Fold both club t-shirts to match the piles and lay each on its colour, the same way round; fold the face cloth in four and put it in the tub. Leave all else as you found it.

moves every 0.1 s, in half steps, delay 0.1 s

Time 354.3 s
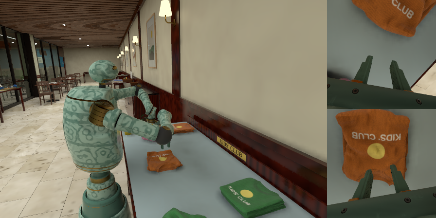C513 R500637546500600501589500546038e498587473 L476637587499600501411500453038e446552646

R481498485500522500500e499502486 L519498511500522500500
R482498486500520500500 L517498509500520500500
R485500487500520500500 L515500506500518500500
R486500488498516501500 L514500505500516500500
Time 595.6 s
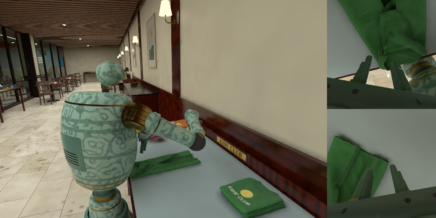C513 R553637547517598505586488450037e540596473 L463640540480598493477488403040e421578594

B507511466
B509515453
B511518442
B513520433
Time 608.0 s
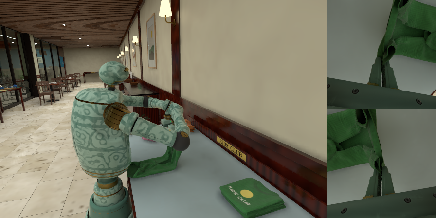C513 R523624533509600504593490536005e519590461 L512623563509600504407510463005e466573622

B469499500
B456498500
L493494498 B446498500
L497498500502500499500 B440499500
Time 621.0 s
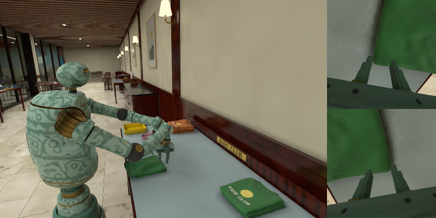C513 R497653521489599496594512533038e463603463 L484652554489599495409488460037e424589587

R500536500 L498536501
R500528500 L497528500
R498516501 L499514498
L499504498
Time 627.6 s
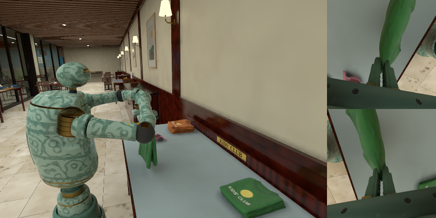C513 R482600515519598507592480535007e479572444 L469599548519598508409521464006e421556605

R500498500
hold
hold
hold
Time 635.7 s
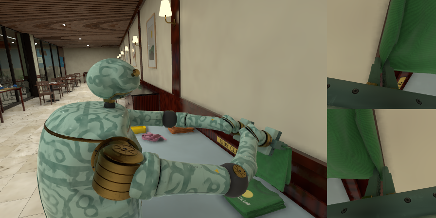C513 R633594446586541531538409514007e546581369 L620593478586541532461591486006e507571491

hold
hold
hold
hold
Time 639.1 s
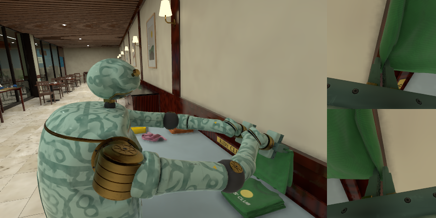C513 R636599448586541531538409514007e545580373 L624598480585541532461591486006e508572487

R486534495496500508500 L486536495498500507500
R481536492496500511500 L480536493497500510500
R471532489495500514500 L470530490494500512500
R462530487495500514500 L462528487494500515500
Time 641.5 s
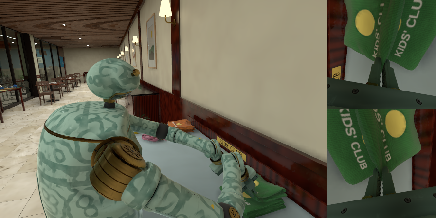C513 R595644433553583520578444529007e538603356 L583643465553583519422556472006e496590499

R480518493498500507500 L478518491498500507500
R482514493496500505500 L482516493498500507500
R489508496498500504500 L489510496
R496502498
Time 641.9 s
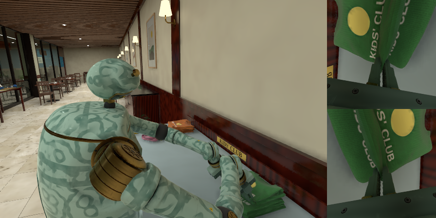C513 R591647431549586518580448530007e536605355 L579647463549585518420552470006e496591499

hold
hold
R495504496498500501500 L495502496498500501500
R490508493 L490506493498500504500
R485512491500500503500 L484512492
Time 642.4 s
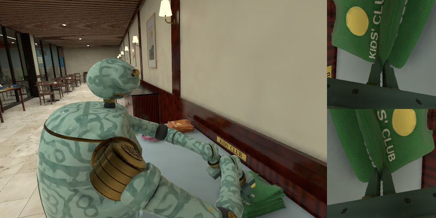C513 R591648431548586518581449530007e536606355 L578647463548586518420551470006e495592499

R483514491500500503500 L483514491500502503500
R484514492 L484514492
R487512493 L487512493
R492506496 L489508496
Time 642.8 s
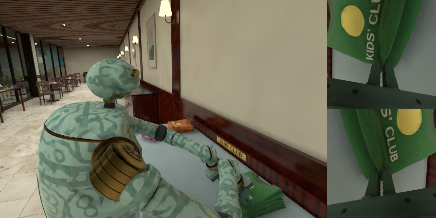C513 R588651429547587517581450530007e535607353 L575650461547586517419550471006e495593500

hold
R499502498498500501500
hold
hold
R497502500498500501517 L500502500498500501518
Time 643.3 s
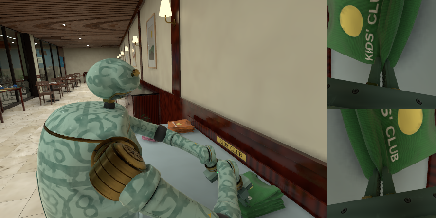C513 R587651429547587517581450530007e535608352 L574650461547586517419550471007e494594500

R493502498 L494504499498498501500
R486502495498500501516 L489504499500498503500
R480494493 L481496495
R475490491 L474490490
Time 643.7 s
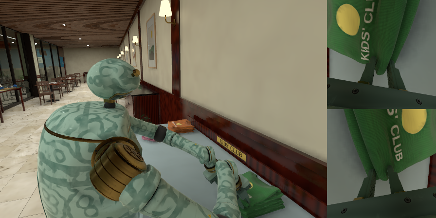C513 R585652428547587517581450530026e534609351 L573651460546587517418549470025e494594500

R474484490 L471484489
R474480490 L474480490
R475474491500500503500 L475474491500500503503
R475468491498500504503e507492492 L477468490498500504500
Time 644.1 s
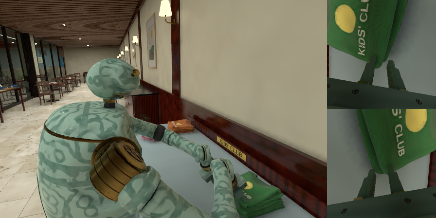C513 R580648426547587517581451530026e533610348 L567648458546587517418549470025e492594502

R477462493498500504503 L478462491
R480458493 L481458492500500503500
R484456495500500503500 L482458493498500504500
R485456494498500504500 L485456494498498507500
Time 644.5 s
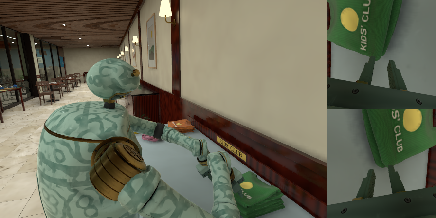C513 R575640424545588516583453531029e534608347 L563640457544588516417547470028e492591504

R486460495498500507500 L486458495498498507500
R488462497496500508500 L488460494498500507500
R488460497496502508500 L490462497498500507500
R490464497498502507500 L490464497498500507500
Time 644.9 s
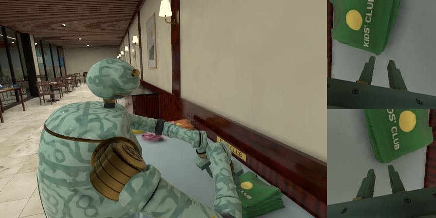C513 R573632423540590514585457531029e537605348 L560631456540590514415543469028e494586506

R493466498498500507500 L492466496498500507500
R493470498498500507500 L495470496498500507503
R496474498498500504500 L496474498
R497480500498500504500 L497478500498500504500
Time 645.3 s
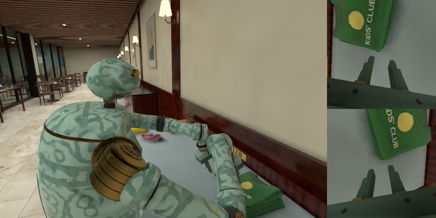C513 R571625423536592513587462532029e540601349 L559624455536592513413538468031e495582506

R497488500 L497486500
R499494498
hold
hold
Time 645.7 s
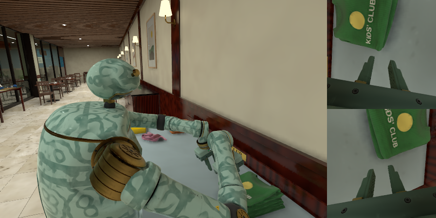C513 R571623423535593512587463532029e541599350 L558622455535593512413537468031e496579507

hold
B500502500
B500506500
B500511500
B501516501
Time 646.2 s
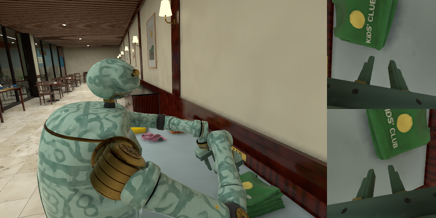C513 R571623424535593512587463532029e541599351 L558622456534593513413537468031e496579507

B501521501
B501525501
B501529501
B501533501
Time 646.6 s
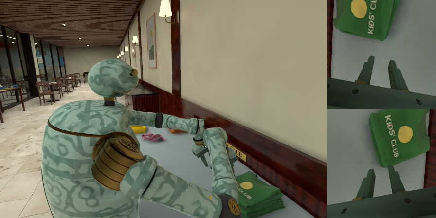C513 R568623433535593512587463532029e538599359 L555622466534593513413537468031e493579516

B501537501
B501542502
B501546502
B501549502
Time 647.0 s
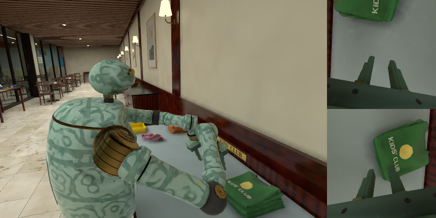C513 R563623450535593513587463533029e534599374 L550622482534593513413537467031e488579531

B502552502
B502555502
B502557502
B501560502
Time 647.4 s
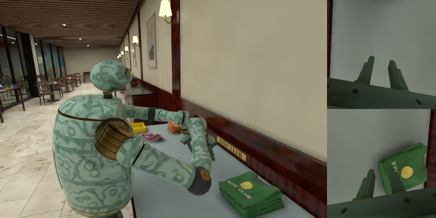C513 R556623472535593513587463533029e528599395 L543622504534593513413537467031e481579552

B501562502
B502565503
B502566503
B502567503
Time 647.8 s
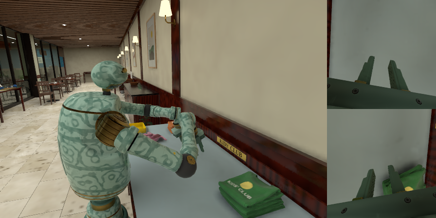C513 R547623498535593513587463534029e520599421 L534622530534593513413537466031e472579577

B502568502
B502570502
B502570503
B502571503
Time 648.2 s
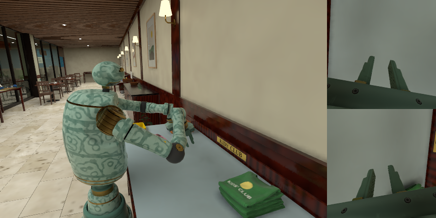C513 R538623527534593513586463534029e511599449 L524622559534593513414537465031e462579605

B502569503
B502570502
B502569502
B502568502
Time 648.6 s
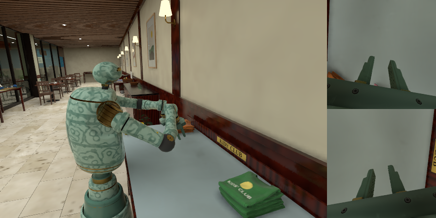C513 R528623556534593513586463535029e502599478 L514622588534593514414537465031e451579633

B502566503
B502564503
B502562503
B502560502
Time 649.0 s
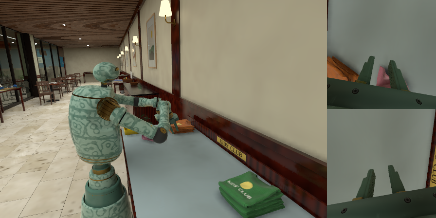C513 R519623583534593514586463536029e493599506 L505622615534593514414537464031e441579660

B502558502
B501555502
B501551502
B501548502
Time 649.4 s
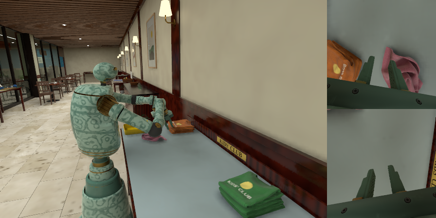C513 R510623607534593514586463536029e485599530 L496622638534593514414537463031e432579684

B502545502
B501541501
B501537501
B501533501
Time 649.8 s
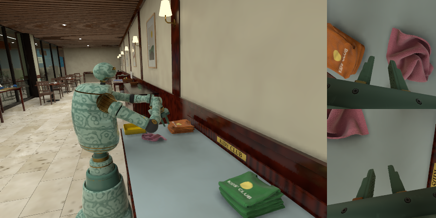C513 R504623625534593514585463537029e478599548 L489622656534593514415537463031e425579702

B501529501
B501524501
B501520501
B500515501
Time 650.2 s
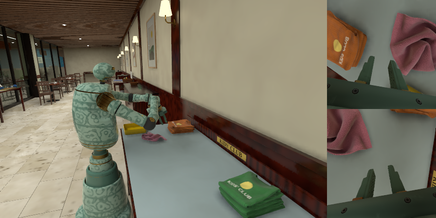C513 R500623636534593514585463537029e474599560 L485622668534593514415537463031e421580714

B500510501
B500506500
hold
hold
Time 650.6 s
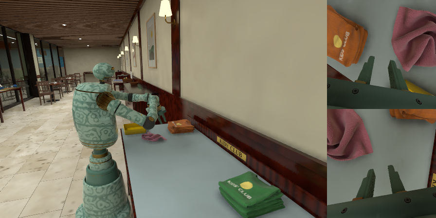C513 R498623640534593514585463537029e473599565 L484622671534593514415537463031e419579719

hold
R497504502500500503500 L491504502497494502500
R496510505498500507500 L482508506495486504500
R496514508496500508500 L476512511493480508500
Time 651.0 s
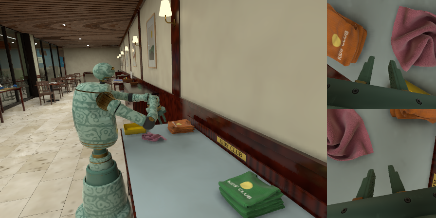C513 R498624640533593514586465537029e472599565 L483623671532594514415535460031e418580719

R495514509495502509500 L471514512492478509503
R493518510494502512500 L467518513490474510500
R491522512495500514500 L464520512490472510503
R491524512495500514500 L463520514489470511500
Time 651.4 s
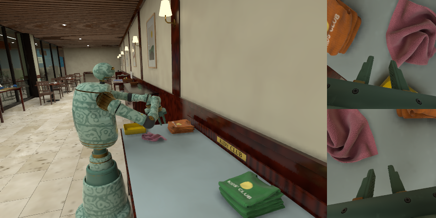C513 R497627642525596510589473537029e472598569 L476626674524596513422527444035e416579722

R493524513494502515500 L461520515489468511500
R493524513494502515500 L459522516489466511500
R493524513494500515500 L458522517489466511503
R493522513495500514500 L458522515489468511500
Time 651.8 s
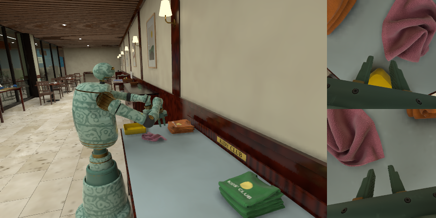C513 R496633645515599506591484538029e472598573 L468631677513599509436516425038e413580726

R493520513495500514500 L463520514489472511500
R493518510495502514500 L467518513489474511500
R495516509496502511500 L470516510490476510500
R495514506496500508500 L475512510493478508500
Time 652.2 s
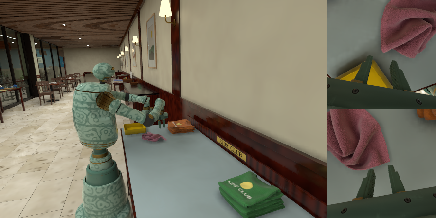C513 R494637647504600502593495537029e471598579 L461635680504600503452505412038e408580730

R495512506498500507500 L478510507495484506503
L487506503498492504500
L496502501
R499500498500500500500 L500498500500500500500
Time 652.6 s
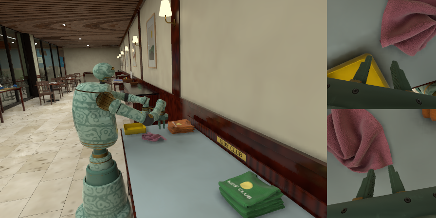C513 R494639649500600500593500537029e470598581 L457637682500600500461500408041e405581732

hold
hold
hold
R506510498500498500500
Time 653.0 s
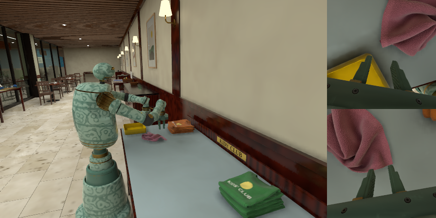C513 R494640649500600500593500537029e470598581 L457637682500600500461500408041e405581732

R511524494
R514538492500498500500
R514546492500498500500
R511552491500496500500
